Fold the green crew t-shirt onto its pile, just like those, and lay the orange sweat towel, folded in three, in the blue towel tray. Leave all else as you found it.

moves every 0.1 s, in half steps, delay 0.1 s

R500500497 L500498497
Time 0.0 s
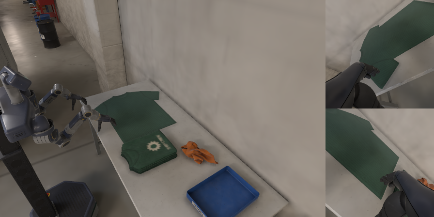C536 R395768558500600500578500563096t515488623i521606624m504606625r487607622l472604602e323769526 L324767622500600500422500437096t515512623i521394624m504394625r487393622l472396602e244765608

B503502498
B512508494
B524517489
B535524484
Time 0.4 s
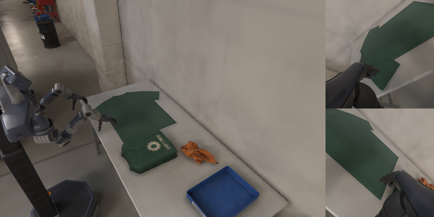C536 R398767562500600500579500561096t515488623i521606624m504606625r487607622l472604602e325769531 L329766628500600500421500439096t515512623i521394624m504394625r487393622l472396602e247765615

R503502510 B543529480
B547532478
B548533477
B547532477
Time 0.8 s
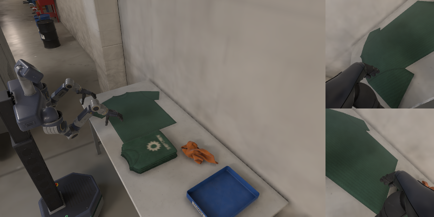C536 R410768579500600500583500555096t515488623i521606624m504606625r487607622l472604602e334769551 L345767650500600500417500445096t515512623i521394624m504394625r487393622l472396602e262765640

B542529480
B534523484
B524516489
B512509494
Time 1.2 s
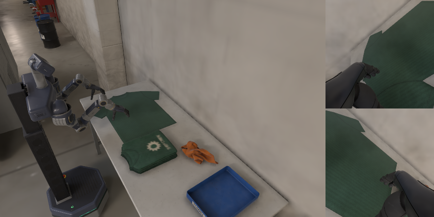C536 R417768589500600499586501552096t515488623i521606624m504606625r487607622l472604602e342769566 L356767663500600499415499448096t515512623i521394624m504394625r487393622l472396602e274765658

hold
hold
hold
hold
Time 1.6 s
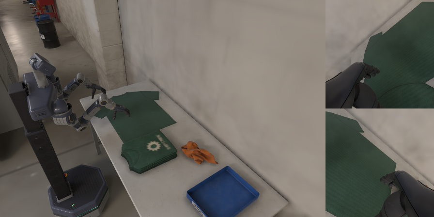C536 R417767588500600500586500552096t515488623i521606624m504606625r487607622l472604602e342769567 L356766662500600500414500448096t515512623i521394624m504394625r487393622l472396602e274765659

hold
hold
hold
hold
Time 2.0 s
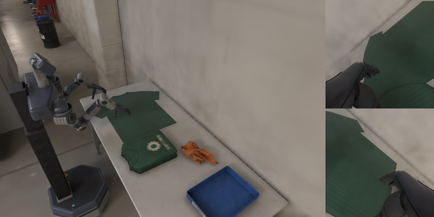C536 R417768589500600500586500552096t515488623i521606624m504606625r487607622l472604602e342769567 L357767663500600500414500448096t515512623i521394624m504394625r487393622l472396602e275765659

hold
R500500497t500501500i500499500m500499500r500499500 Lt500499500i500501500m500501500r500501500
R502502491t500504501i500498501l500499500 L495502493t500497501i500502501l500501500
R504504482t500509502i500495501m500497500r500497500l500498501 L489506489t500491502i500505501m500503500r500503500l500502501
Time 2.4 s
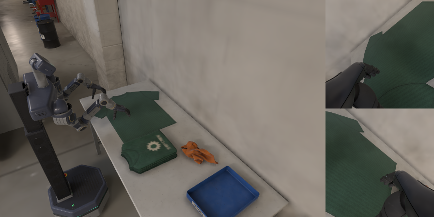C536 R418768588500600500586500552096t515490623i521604625m504606625r487606622l472604602e342769567 L356767662500600500414500448096t515511623i521396625m504394625r487394622l472396602e274765659

R506508477t500501501i500498501 L484510485t500498501i500502501
R507512472t500501500i500497500m500496500r500497500l500499501 L481514482t500498500i500503500m500504500r500504500l500501501
R507514468t500503500i500498500m500499500r500497500l500498502 L478516480t500498500i500503500m500501500r500503500l500502502
R509516466t500511502i500495501m500499500r500495500l500496502 L478518480t500490502i500506501m500502500r500505500l500504502
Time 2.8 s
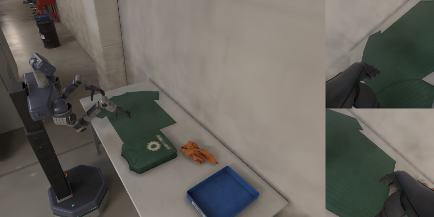C536 R419771582500600500586500552091t515495625i521600625m504602625r488602622l472601604e343771564 L351771659500600500414500448091t515505625i521401625m504398625r488399622l472399604e270769653

R509516466t500502500i500499500m500499500 L478520480t500498500i500501500
R509518469t500509501i500495501m500496500r500495500l500496502 L479522481t500491501i500504501m500504500r500505500l500504502
R508520471t500498499i500499499m500497500r500497500l500502499 L479520481t500502499i500501499l500498499
R508520471t500501499i500497499m500495500r500495500l500498501 L480520484t500499499i500503499m500505500r500505500l500502501e476514459
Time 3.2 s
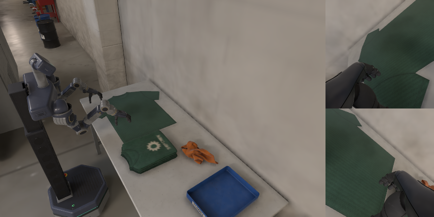C536 R421775576500600500586500552082t515501625i521596626m504599625r488596622l472599605e344774561 L347776655500600500414500448081t515500625i521405626m504402625r488404622l472401605e266774643

R508520473t500499499i500498499m500495500l501500500 L481522485t500500499i500502499m500505500l501500500e475512460
R507522475t500503500i500495500m500495500r500495500l501494503 L484522485i500505500m500505500r500505500l501506503e478510457
R507522475t500503500i500495500m500495500l500494503 L485522486t500497500m500505500l500506503e475506460
R506522477t500505500i500494500m500495500r500495500l500493503 L487522487t500496500i500506500m500505500r500505500l500507503e462488483
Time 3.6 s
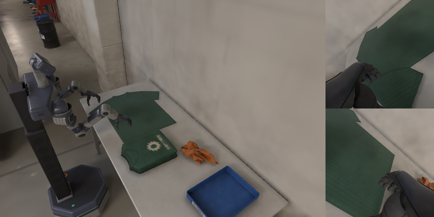C536 R423779571500600500586500552075t515502625i521591625m504593625r488591622l472594607e344777556 L344780653500600500414500448075t515498625i521409625m504407625r488409622l472406607e260776634

R506524479m500495500 L490522490503500500500t500496500m500505500e437452532
R506524482t500504500i500495500m500495500r500495500l500495501 L489524491500500500500t500496500m500501500r500505500l500505501e423418566
R505524484t500504500m500495500r500496500 L488526493t500484500i500508501m500504500r500504500e437424555
R505526484t500504500i500494500m500495500r500495500l500496500 L489526491t500496500i500506500m500505500r500505500l500504500e458446528
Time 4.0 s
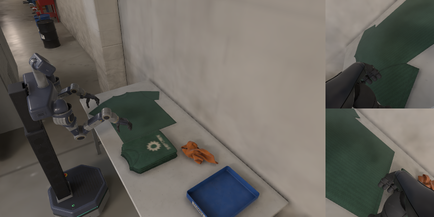C536 R424785567500600500586500552064t515507625i521585625m504587625r488586622l472587609e343779552 L342786651500600500414500448063t515491625i521414625m504411625r488414622l472413609e246763643

R505526484t500504500i500495500m500495500r500495500l500496500 L492526491t500497500i500505500r500505500l500504500e469460517
R505528484t500504500i500495500m500495500r500495500l500496500 L492526494t500498500i500504500m500505500r500505500l500504500e475460516
R504530485t500504500i500495500m500495500r500495500l500496500 L492526494t500497500i500504500m500505500r500505500l500504500e481462518
R503532487t500504500i500495500m500495500r500495500l500496500 L494526495t500497500i500505500m500505500r500505500l500504500e485468516
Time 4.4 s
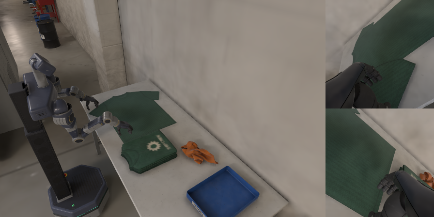C536 R426791564500600500586500552053t515512625i521579625m504581625r488580622l472582609e341782546 L340792650500600500414500448051t515486625i521421626m504418625r488420622l472418609e240754647

R503530490t500504500i500495500m500495500r500495500l500496500 L495524496t500497500i500505500m500505500r500505500l500504500e490478513
R505526491t500504500i500496500m500495500r500495500l500496500 L497522498t500496500i500505500m500505500r500505500l500504500e495484509
R503522492t500504500i500497500m500495500l500496500 L498518496t500496500m500505500l500504500e498486509
R502516494t500504500i500498500m500496500l500497500e493502489 L498514499t500496500m500505500l500503500e498486509
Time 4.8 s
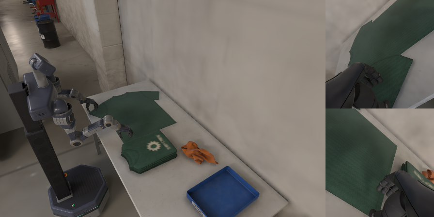C536 R427797563500600500586500552043t515517625i521573625m504575625r488574622l472577609e340784541 L340797650500600500414500448041t515482625i521427625m504424625r488426622l472423609e239750649

Rt500505500 L498508499t500492498i500504499m500502499e499492507
Rt500506499i500497500 Lt500498500i501500500m500502500
Rt500502500i500499500 Li500499500
hold
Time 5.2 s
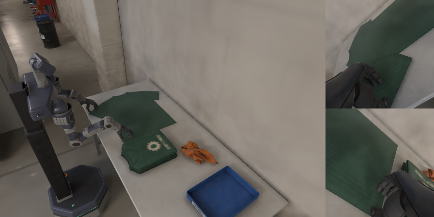C536 R427798563500600500586500552035t515522624i521571625m504572625r488573622l472575609e339784541 L339798650500600500414500448035t515478624i521428625m504428625r488427622l472425609e239749650

Ri500501500
hold
R497500498 L498498496
hold
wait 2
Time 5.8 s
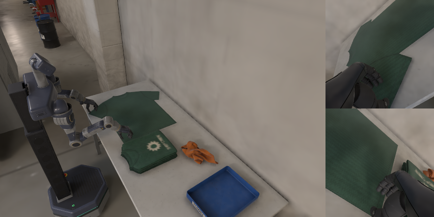C536 R426798563500600500586500552036t515521624i521572625m504572625r488573622l472575609e339784540 L339798649500600500414500448036t515479625i521428625m504428625r488427622l472425609e239749650

R500502497 Le501494506
R500504497 L500504500e501490511
R500508497 L500508500501500498500e500488513
R500510497501500498500 L498510499e501488511
